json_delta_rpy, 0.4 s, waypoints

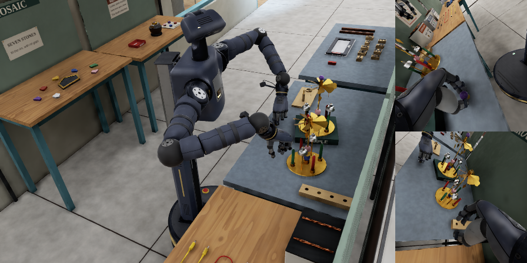R 420 -320 224, 0 0 -100, 64 77 0, 23, tips 15 27 125, 23 66 126, 6 65 125, -10 41 65, -22 39 59. L 374 177 28, 0 0 -100, 1 100 0, 16, tips 15 -29 125, 24 -60 126, 7 -60 126, -10 -40 66, -21 -39 60. Base. Camera 503 -1385 1103, -28 76 -58, 96 27 -11

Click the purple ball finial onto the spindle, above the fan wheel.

{"right": {"position": {"x": 0.0, "y": 0.1, "z": 0.0}, "thumb": {"thumb_x": 0.2, "thumb_y": -0.6, "thumb_z": -0.1}, "index": {"index_x": 0.0, "index_y": -0.1, "index_z": 0.0}, "middle": {"middle_x": 0.0, "middle_y": -0.4, "middle_z": 0.0}, "ring": {"ring_x": 0.0, "ring_y": 0.0, "ring_z": 0.2}, "little": {"little_x": 0.8, "little_y": 0.0, "little_z": -0.7}}, "left": {"position": {"x": 0.2, "y": 0.2, "z": 3.6}, "grip": 0.00, "thumb": {"thumb_x": 1.0, "thumb_y": -16.0, "thumb_z": -5.0}, "index": {"index_x": -1.6, "index_y": 8.0, "index_z": -3.3}, "middle": {"middle_x": -1.0, "middle_y": 5.3, "middle_z": -3.5}, "ring": {"ring_x": 0.0, "ring_y": 0.0, "ring_z": -4.3}, "little": {"little_x": 1.0, "little_y": -0.5, "little_z": -4.7}}, "base": {"forward": -0.1, "left": 0.0, "turn_left": 0.0}}
